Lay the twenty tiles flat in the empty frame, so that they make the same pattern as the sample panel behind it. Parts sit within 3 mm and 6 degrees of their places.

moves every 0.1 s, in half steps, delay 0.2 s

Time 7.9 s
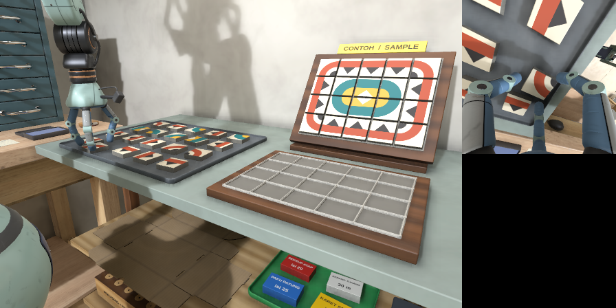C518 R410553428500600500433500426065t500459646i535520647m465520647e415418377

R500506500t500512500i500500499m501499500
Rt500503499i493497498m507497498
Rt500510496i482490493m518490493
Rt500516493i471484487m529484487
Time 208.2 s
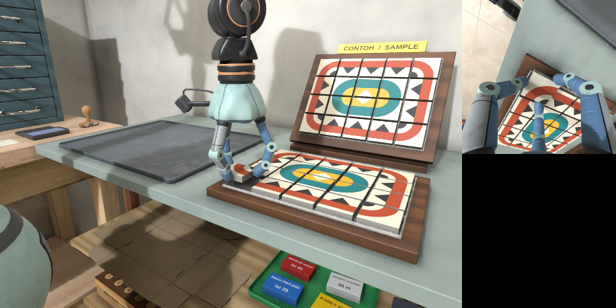C518 R503549365500600500559500581048t500472645i530517646m471517646e454416349

Rt500497500i503502500m498502500
R500500500498500499500t500495500i504502500m496503500
R498490499490500496500t500491500i504503500m496503500
R496482495484500492500t500493501
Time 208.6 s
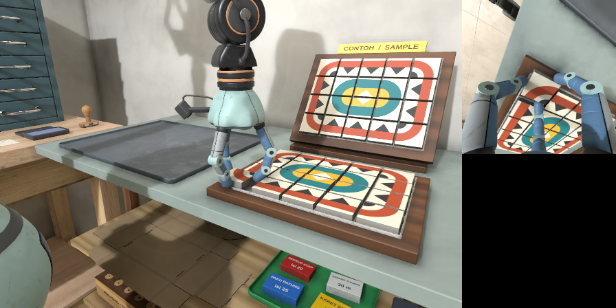C518 R503551365500600500559500581053t500470646i532518646m469518646e455417349

R493486489487500494500t500495501i499500500m499500500
R493494481m501499500
R503498480
R509500485
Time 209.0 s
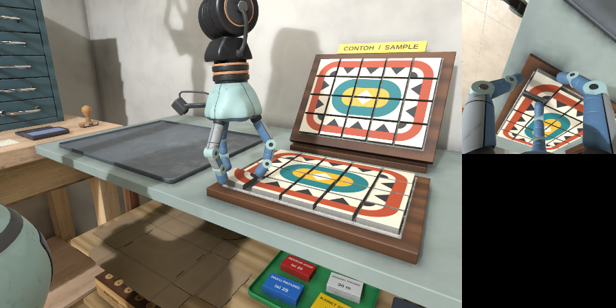C518 R502549364504600492559504581064t500462646i536520646m465520646e452416350

R512502488
R511500490
R510500492
R508498495
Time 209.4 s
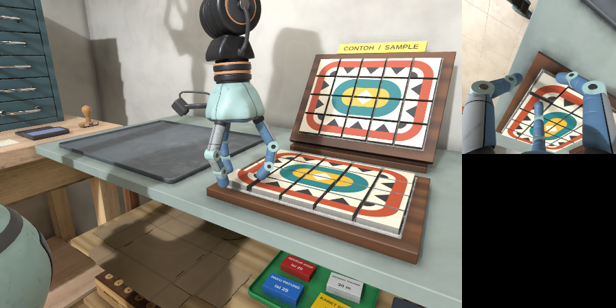C518 R503548360503600492559505581062t500461647i535520646m466519646e452416349

R504492498
R501486498i499500500
hold
hold
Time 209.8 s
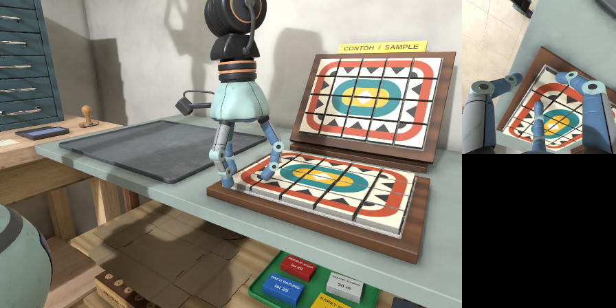C518 R505548359503600492559505581062t500461647i535519646m466519646e453416348

hold
R500480496t500494500i505503500m495503500
R498462487t500482500i515509500m484509500
R492458467t500480500i517510500m482510500
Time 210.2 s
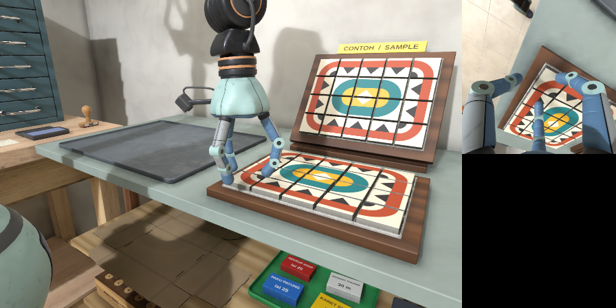C518 R505547359504600492559505581062t500461647i534519646m466519646e452415348

R488466448502500501500
R484476427503500502500
R482482411505500503500
R480476403505500503500
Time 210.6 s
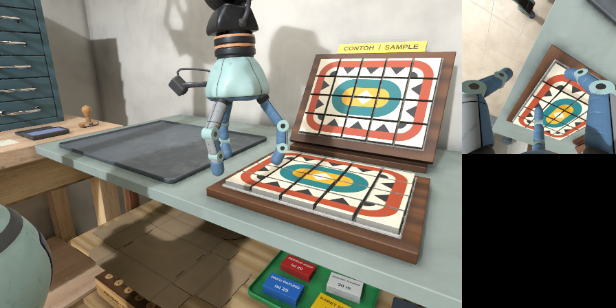C518 R504539353503600492559504581098t500442647i549528647m450528647e445411343

R479464400503500502500
R479458405503500502500
R481456413503500502500
R484462427503500502500
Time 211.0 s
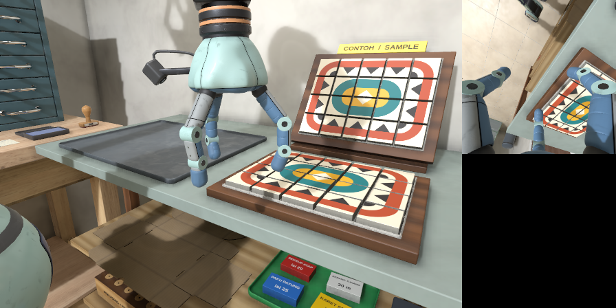C518 R500533332502600497559502581103t500441647i551529646m448529646e439407335

R487470441
R493482463499500502500
R496490476
R497494489499500502500
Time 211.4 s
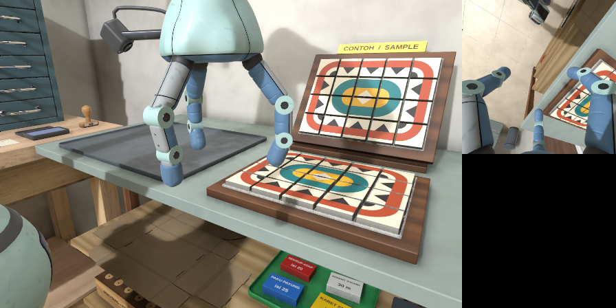C518 R497525316501600500559499581103t500441647i551529646m448529646e432404331

hold
hold
hold
hold
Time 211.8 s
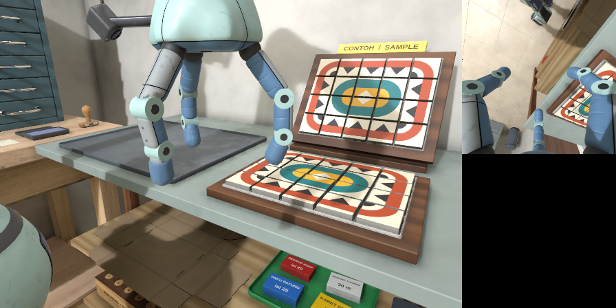C518 R496523313500600500559500581103t500441647i551529646m448529646e431404330

hold
hold
hold
hold
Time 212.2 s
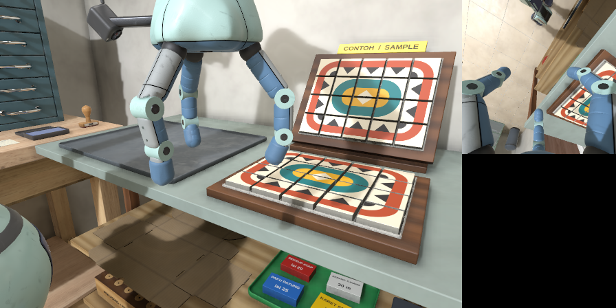C518 R496523313500600500559500581103t500441647i551529646m448529646e431404330

hold
hold
